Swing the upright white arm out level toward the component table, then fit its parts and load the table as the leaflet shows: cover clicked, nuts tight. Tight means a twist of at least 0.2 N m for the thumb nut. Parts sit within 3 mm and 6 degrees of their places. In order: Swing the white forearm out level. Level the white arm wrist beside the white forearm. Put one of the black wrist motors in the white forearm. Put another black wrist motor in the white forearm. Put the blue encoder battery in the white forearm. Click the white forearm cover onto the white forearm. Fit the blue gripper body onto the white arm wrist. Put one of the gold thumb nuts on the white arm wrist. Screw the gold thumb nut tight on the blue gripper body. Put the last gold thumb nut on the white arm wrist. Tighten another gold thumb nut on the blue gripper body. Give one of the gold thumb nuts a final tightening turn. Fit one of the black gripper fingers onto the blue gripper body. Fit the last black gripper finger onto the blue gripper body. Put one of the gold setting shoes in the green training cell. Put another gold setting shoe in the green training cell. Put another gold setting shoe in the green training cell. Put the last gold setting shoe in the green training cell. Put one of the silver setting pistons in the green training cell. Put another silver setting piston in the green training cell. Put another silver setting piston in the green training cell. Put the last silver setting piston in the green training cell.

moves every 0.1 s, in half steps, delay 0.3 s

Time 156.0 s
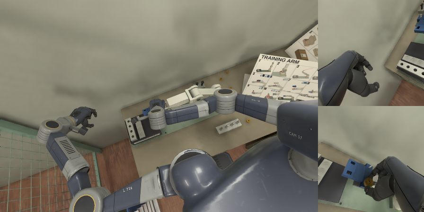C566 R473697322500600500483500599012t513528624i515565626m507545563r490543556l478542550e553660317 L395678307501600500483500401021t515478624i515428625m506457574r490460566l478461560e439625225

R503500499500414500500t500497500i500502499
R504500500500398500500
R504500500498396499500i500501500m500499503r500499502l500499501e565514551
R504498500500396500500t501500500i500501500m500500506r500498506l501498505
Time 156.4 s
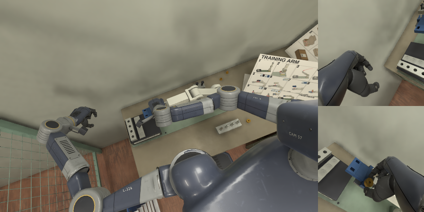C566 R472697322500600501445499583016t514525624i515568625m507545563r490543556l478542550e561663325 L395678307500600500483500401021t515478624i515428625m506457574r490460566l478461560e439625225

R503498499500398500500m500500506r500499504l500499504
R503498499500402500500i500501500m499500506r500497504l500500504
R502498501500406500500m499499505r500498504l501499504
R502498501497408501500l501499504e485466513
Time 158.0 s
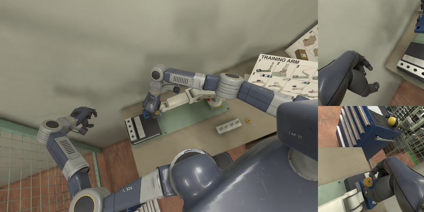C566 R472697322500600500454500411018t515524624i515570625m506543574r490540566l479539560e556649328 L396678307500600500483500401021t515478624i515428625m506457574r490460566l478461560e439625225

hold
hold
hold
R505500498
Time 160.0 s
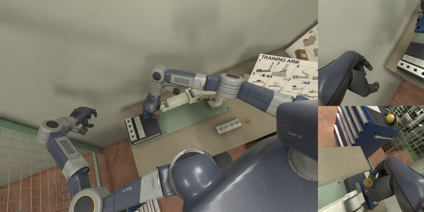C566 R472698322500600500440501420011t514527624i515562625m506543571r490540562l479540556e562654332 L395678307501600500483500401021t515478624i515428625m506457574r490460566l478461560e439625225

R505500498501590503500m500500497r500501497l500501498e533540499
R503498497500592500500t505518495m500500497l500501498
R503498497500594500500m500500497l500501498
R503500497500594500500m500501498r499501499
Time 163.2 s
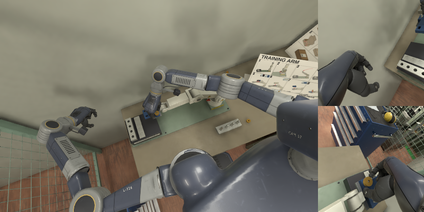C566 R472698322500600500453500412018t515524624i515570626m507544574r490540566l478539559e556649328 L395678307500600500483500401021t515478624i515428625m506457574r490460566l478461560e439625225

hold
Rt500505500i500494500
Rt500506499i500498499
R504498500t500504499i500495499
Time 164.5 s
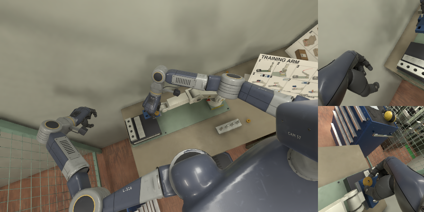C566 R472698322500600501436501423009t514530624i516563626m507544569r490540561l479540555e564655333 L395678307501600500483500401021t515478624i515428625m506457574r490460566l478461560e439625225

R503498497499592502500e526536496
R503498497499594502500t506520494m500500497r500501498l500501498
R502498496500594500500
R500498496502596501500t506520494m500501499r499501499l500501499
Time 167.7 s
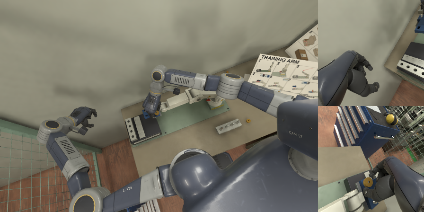C566 R472698322500600500453501412018t515524624i515570625m506543574r490540566l478539559e556649328 L395678307501600500483500401021t515478624i515428625m506457574r490460566l478461560e439625225

hold
R503498497
Rt500505500i500496500
R505500498i500495500
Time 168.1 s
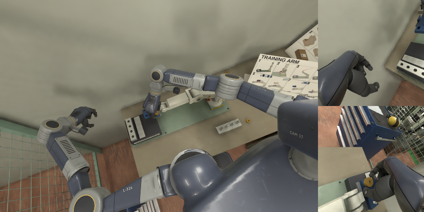C566 R473698322500600500454500411018t515524624i515570625m506543574r490540566l478539559e555649328 L396678308500600500483500401021t515478624i515428625m506457574r490460566l478461560e439625225

Rt500505500i500495500
R505498498t500499500i500495500
Rt500499500i500495500
Rt500502499i500499499
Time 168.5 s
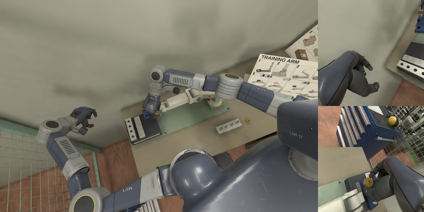C566 R473698322500600500454501411014t515526625i515568625m506543574r490540566l478539559e556649328 L395678307500600500483500401021t515478624i515428625m506457574r490460566l478461560e439625225

Rt501511498i501492498m500500499r500500499l500501499
Rt502518495i503485495m500500497r500500497l501501498
R505498498499506502500t502521494i503481494l501501497
R505498498502530501500i503481493m500500497r500500497
R505498498500558500500m500500497r500500497l500500498e556540536
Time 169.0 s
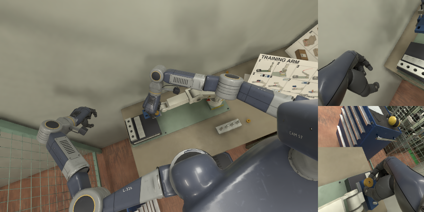C566 R473698322501600500454501411011t515527624i515564625m506543574r490540566l478539559e556649328 L395678307500600500483500401021t515478624i515428625m506457574r490460566l478461560e439625225

R505498498499574502500m500500497r500500497l500500498
R505498498499584502500t503520494m500500497r500500497l500500498
R503498497500588500500
R503498497500590500500t505520494m500500497r500501497l500501498e528538497
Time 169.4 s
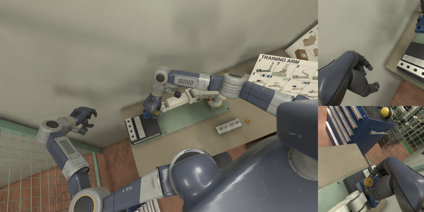C566 R473698322501600501435501424010t514529624i515563625m506543570r490540562l479540556e563655333 L395678307501600500483500401021t515478624i515428625m506457574r490460566l478461560e439625225

R503498497500592500500
R503498499502594501500m500500497l500501498
R503498499502596501500m500501498r499501499
R503498499502596501500
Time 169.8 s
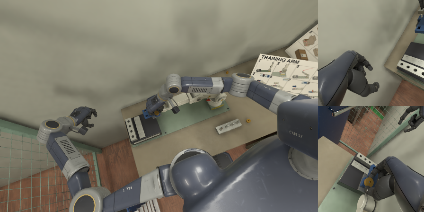C566 R473698322501600500401501487009t514529624i515563625m507543566r490541558l479541553e574665335 L395678308500600500483500401021t515478624i515428625m506457574r490460566l478461560e439625225

R503498499502596501500
R501498498503596499500m500501499r500501499l500501499
R501498498503596499500e428474446
R503498499503598499500
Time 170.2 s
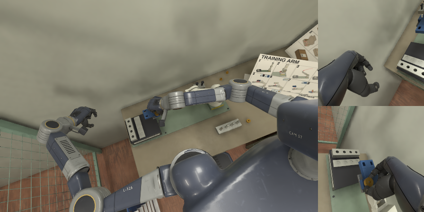C566 R473698322500600500416500555010t514529624i515563625m507544563r490541557l478541551e568667329 L395678307500600500483500401021t515478624i515428625m506457574r490460566l478461560e439625225

R503498499500584500500t503513496i502488496
R503496499501544498500t501503499i501497499
R503496499501506498500t500499500i500501500
R503498499503484499500t501498500i500502500
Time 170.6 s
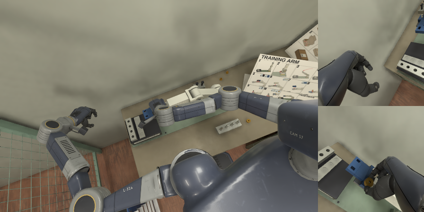C566 R473698322500600500465500594010t514529624i515563625m507545563r490542556l478542551e557663320 L396678307500600500483500401021t515478624i515428625m506457574r490460566l478461560e439625225

R504498500500466500500t501497500i500503500
R503498499500434500500t501497500i500503500e544516544
R503500499501408498500
R505500498501396498500m500499504r500500503l501498502
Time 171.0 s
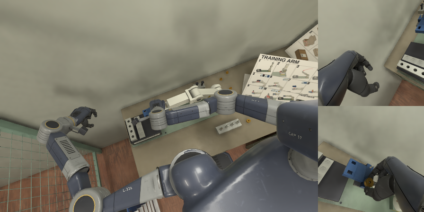C566 R473698322500600501474499597014t514526624i515566625m507545563r490542556l478542551e555663319 L396678308500600500483500402021t515478624i515428625m506457574r490460566l478461560e439625225

R505500498498394499500i500501500m500498507r500499504l500499502e563512550
R504498500497396501500m500498507r500498507l500499504
R503498499499400502500i500501500m500500506l500499503
R501498498499404502500t501500500m500500502r500500504l501498504
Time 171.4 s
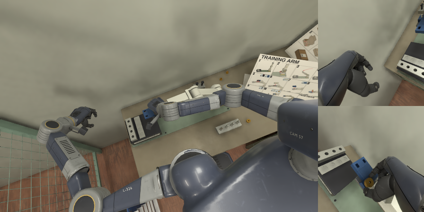C566 R473698322501600501425500567017t514524624i515568625m507545564r490542557l478542551e566666327 L395678307500600500483500401021t515478624i515428625m506457574r490460566l478461560e439625225

R503498499500406500500m500500502r500500502l501499503
R502498501500408500500m500500502r500500502l501499503e478464510
R502498501498408499500r500500502
R503496499497428501500m499501502l500500502
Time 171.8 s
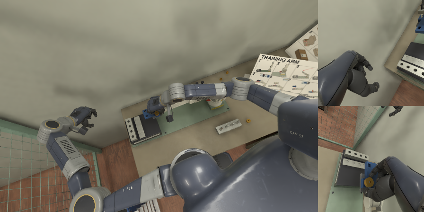C566 R473698321500600501400500498018t515524624i515570625m507543571r490540564l478540556e574665334 L396678308500600500483500401021t515478624i515428625m506457574r490460566l478461560e439625225

R502496496497464501500
R503498497m500500501
hold
Rt500505500i500496500
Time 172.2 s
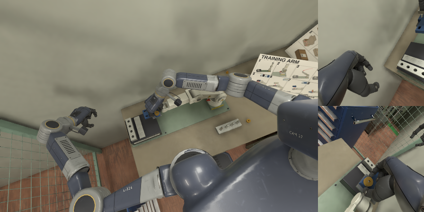C566 R473698322500600500423500437018t515524624i515570625m506544574r490540566l479539559e567658334 L395678308500600500483500401021t515478624i515428625m506457574r490460566l478461560e439625225

hold
Rt500505500i500496500
Rt500502500i500496500
Rt500499500i500495500
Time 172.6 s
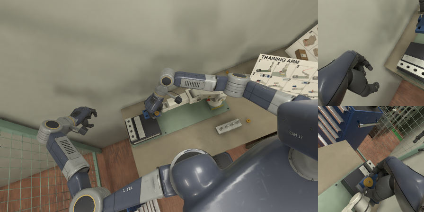C566 R473698322500600500424500436016t515525624i515569625m506543574r490540566l479539560e567658334 L396678307500600500483500401021t515478624i515428625m506457574r490460566l478461560e439625225

Rt500504499i500497499
Rt501512497i501491497m500500498r500500498l500500498
Rt501520494i502484494m500500497r500500497l501500497
R503498499500522500500t502521493i503482494m500500497r500500497
R503498499500558500500m500500497r500500497l501501497
R504498500501584503500m500500497r500500497e541524516
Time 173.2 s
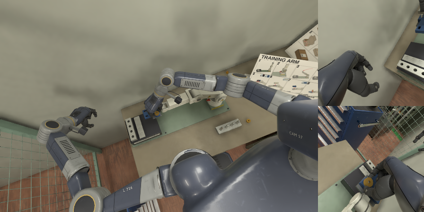C566 R473698322500600500423501436011t515528624i515564625m506543574r490540566l478539559e567658334 L395678307500600500483500401021t515478624i515428625m506457574r490460566l478461560e439625225

R503498497501590503500m500500497r500500497l500500498
R503498497500592500500m500500497r500500497l500500498
R502498496500592500500
R502498496500594500500t503519494m500500497r500501497l500501498
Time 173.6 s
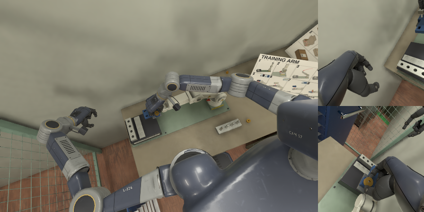C566 R473698322500600501405501468009t515530624i516564625m507544570r490540562l479540555e573662336 L396678308501600500483500401021t515478624i515428625m506457574r490460566l478461560e439625225

R502498496500596500500
R501498498500596500500m500500497l500501498e444490462
R501498498500594500500m500501498r500501499l500501499
R501498498502594501500
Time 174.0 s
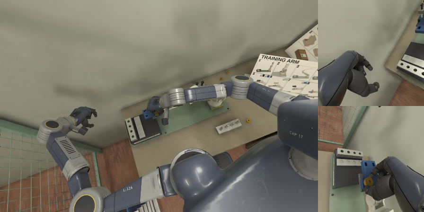C566 R473698322500600500406500535009t514530624i516564625m507544566r490541559l479540553e572664334 L395678307500600500483500401021t515478624i515428625m506457574r490460566l478461560e439625225

R502498496501596498500
R502498496501578498500t503511497i501490497e438466442
R504498495501540498500t501501500i500499500
Rt501498500i500501500
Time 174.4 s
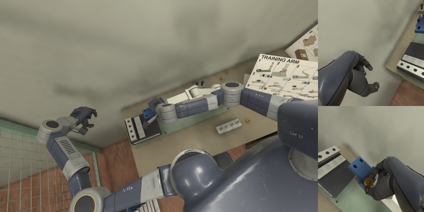C566 R473698322499600500460499592010t513530624i516564625m507545563r490542557l478541551e556661321 L396678308500600500483500401021t515478624i515428625m506457574r490460566l478461560e439625225

Rt501497500i500502500
Rt501496500i500503500
Rt500496500i500503500
hold
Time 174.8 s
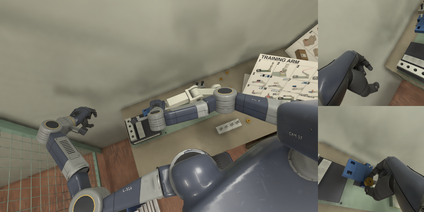C566 R473698322500600501485499599013t513528624i516567626m507545563r490542557l478541551e552658317 L395678307501600500483500401021t515478624i515428625m506457574r490460566l478461560e439625225

Rt501498500m500499504r500499502l501498502
Rm500499507r500498506l501497503
Rm500499507l500499505
Rm500500506l500500504
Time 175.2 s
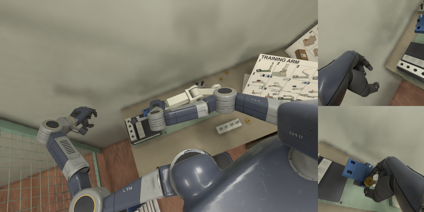C566 R473698322500600500485500599018t513524624i516570626m507545563r490542557l478541551e552658317 L395678307500600500483500401021t515478624i515428625m506457574r490460566l478461560e439625225

R503498499i499501500r500500502l500499503
Rm499500503r500500502l500500502
R503494499r500500502l500500502 L511498500t500497500i500502500
R504486500m500500501r500500502 L525500502t500501500i500500501
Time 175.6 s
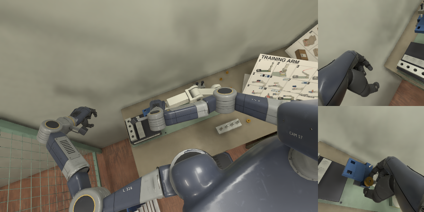C566 R473698322500600500485500599018t514523624i516570626m507543572r490540563l479539557e552658317 L395678307500600500483500401021t515478624i515428625m506457574r490460566l478461560e439625225

R512476503501500503500l500500501 L545506507500502500500t500501500
R526468511500496504500 L573512513500504500500
R547466523499490508500 L597514519500504500500e509498474
R572472536497486512500 L607516521500504500500e507496479
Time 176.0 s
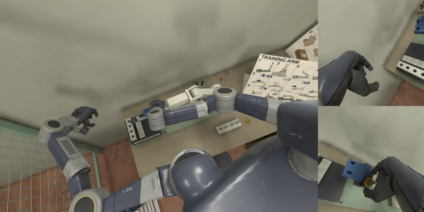C566 R473697322500600500485500599019t514523624i515571626m506543574r491540565l478539559e552658317 L398678308500600500483500401019t515477624i515428625m506457574r490460566l478461560e439625224

R587478545496484514500 L610518523501506498500e506494487
R592482549495482515500e604542557 L610520523501506498500
R594486546496482514500 L608518522499504497500
R594486539498486510500 L607516521501504498500
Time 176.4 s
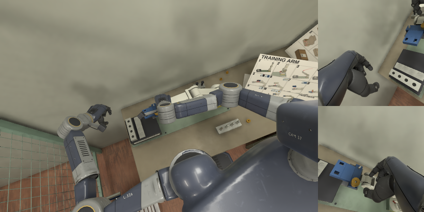C566 R484690328493600499478499597019t514523624i515571626m507543574r491540566l478539559e567665330 L419682313501600500479500402021t515479624i515427626m506457574r490460566l478461560e441624217

R597494534498492505500 L610520518501506498500
R596496529499496502500e592528506 L610514514501506498500e494486519
R599498528e590522500 L610510509500508500500e493474525
R600496531499498497500e586522494 L612506504500510500500e493472530
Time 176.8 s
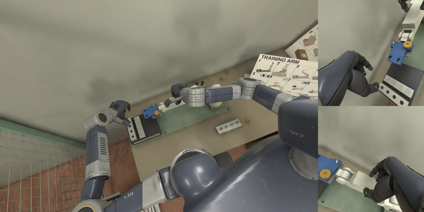C566 R501687337484599496467499594019t514523624i515571626m507543574r491540566l478539559e586672336 L439686317502600499476500403021t515479624i515427626m506457574r490460566l478461560e442622217

R597494534e582520488 L615504498500510500500e494470534
R594490539502500496500e576512487 L614502496500510500500e492468542
R591486542502502495500e568504489 L614502496501512498500e493468556
R589482546501504494500e562500488 L614502496501512498500
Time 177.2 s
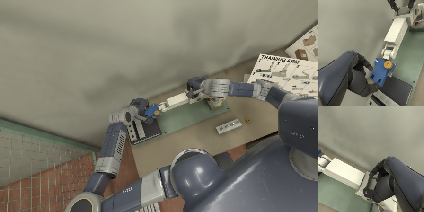C566 R525686345484599494465499594019t514523624i515571626m507543574r491540566l478539559e610679335 L466689320502600499469500405021t515479624i515427626m506457574r490460566l478461560e440615224

R588482548501504494500e558498488 L613502497500510500500
R588484548503506493500e555496489 L613502497500510500500
R588482548504510491500e550492491 L613504497500508500500e490546587
R588482548502512490500e545488492 L613508497500506500500e493572600
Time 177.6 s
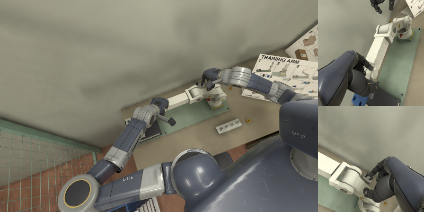C566 R542684354486599496466499594019t514523624i515571626m507543574r491540566l478539559e622680333 L488690319502600499462500407021t515479624i515427626m506457574r490460566l478461560e439609233

R586484547503514488500e542486494 L611514501e506580616
R583486545503516488500e537486495 L610518503e524582629
R570488540502514490500e530486496 L609520505e544580633
R549490528501508494500 L609522505e564572631
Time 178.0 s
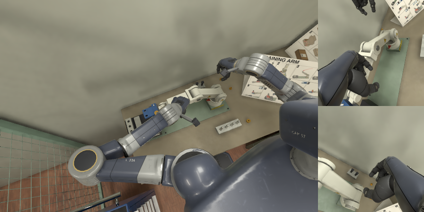C566 R561680365492600498472499596019t514523624i515571626m507543574r491540566l478539559e633679330 L512691319502600499456500410021t515479624i515427626m506457574r490460566l478461560e437617253

R528494515502504496500 L610522503502500501500e580562625
R512498503 L611520501502500501500e596556615
L608522502e608550598
L604528502e609542579
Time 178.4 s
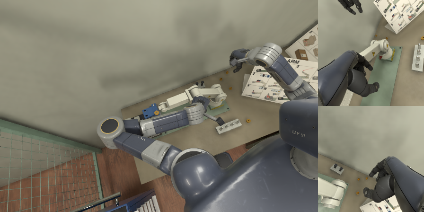C566 R577678374499600500481500598019t514523624i515571626m507543574r491540566l478539559e640676329 L539696321502600499456499410021t515479624i515427626m506457574r490460566l478461560e451637289

L600538502502500501500e604542561
L591554503e598546541
R499498497 L584566502e587546525
L577574504501498498500e581546514
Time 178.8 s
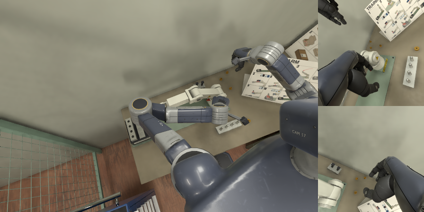C566 R578678374500600501482499598019t514523624i515571626m507543574r491540566l478539559e641676329 L562702322501600499456500410021t515479624i515427626m506457574r490460566l478461560e474647307

L575578505e578546506
L575580505e579544500
L573580504e579538495
L573580504502500501500
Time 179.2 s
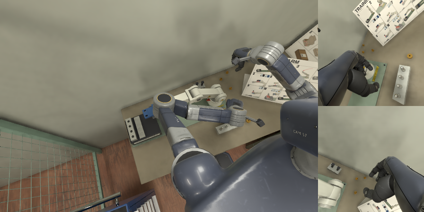C566 R578678374500600501482499598019t514523624i515571626m507543574r491540566l478539559e641676329 L580717323500600499458499409021t515479624i515427626m506457574r490460566l478461560e493657312

L575578505
L575578505
L574578506e585524476
L569574507e586518473
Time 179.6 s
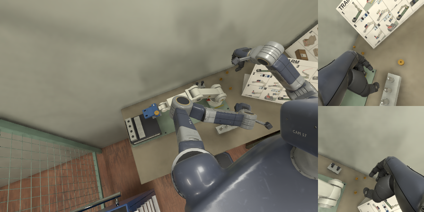C566 R578678374500600501482499598019t514523624i515571626m507543574r491540566l478539559e641676329 L597735325499600499458499409021t515479624i515427626m506457574r490460566l478461560e512666309

L560562507e577514469
L542544503
L523524502
L508508501
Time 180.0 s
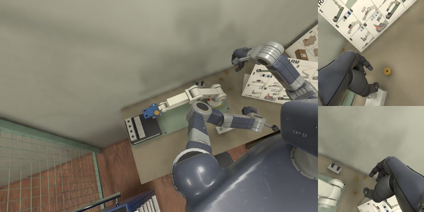C566 R578678374500600501482499598019t514523624i515571626m507543574r491540566l478539559e640676329 L613752326499600499458499409021t515479624i515427626m506457574r490460566l478461560e531670303

L502498501
hold
hold
hold
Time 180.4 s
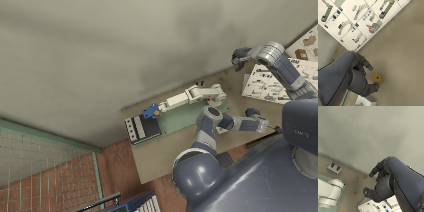C566 R578678374500600501482499598019t514523624i515571626m507543574r491540566l478539559e640676329 L617757326500600500458500409021t515479624i515427626m506457574r490460566l478461560e535671301

hold
R495498496 L496500498
hold
hold
hold
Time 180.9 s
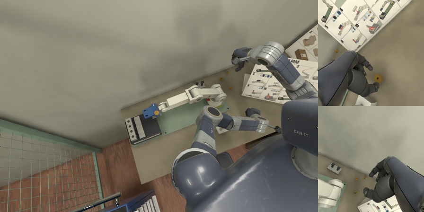C566 R578678374500600501482499598019t514523624i515571626m507543574r491540566l478539559e640676329 L617757327500600500458500409021t515479624i515427626m506457574r490460566l478461560e535671301

L496506498
L495516498
L497526497
L497528497
L497524497
